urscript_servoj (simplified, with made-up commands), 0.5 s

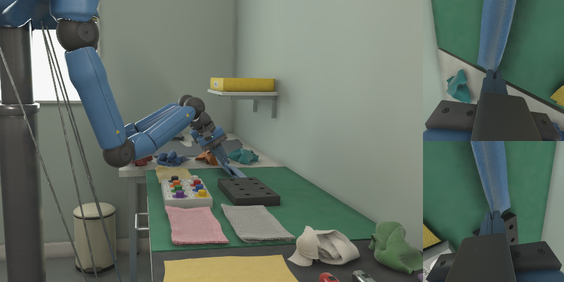R joints -25 13 107 -15 -93 -64, 563 -51 876, 50 -4 -87, 86 -7 50, 5. L joints -10 10 110 -3 -90 -85, 580 135 877, 50 -4 -86, -86 7 -50, 5. Torso joints 628. Base. Camera 116 -1472 1181, 27 95 -15, 96 -27 1
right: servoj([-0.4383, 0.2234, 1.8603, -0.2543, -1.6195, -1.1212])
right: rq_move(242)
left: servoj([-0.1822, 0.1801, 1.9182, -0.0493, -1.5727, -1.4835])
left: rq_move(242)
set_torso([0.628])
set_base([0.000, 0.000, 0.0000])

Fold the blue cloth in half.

right: servoj([-0.5234, 0.0512, 1.9322, -0.3694, -1.4154, -1.0146])
right: rq_move(255)
left: servoj([-0.1991, -0.0176, 2.0081, -0.0741, -1.3170, -1.4590])
left: rq_move(255)
set_base([0.000, 0.000, 0.0002])
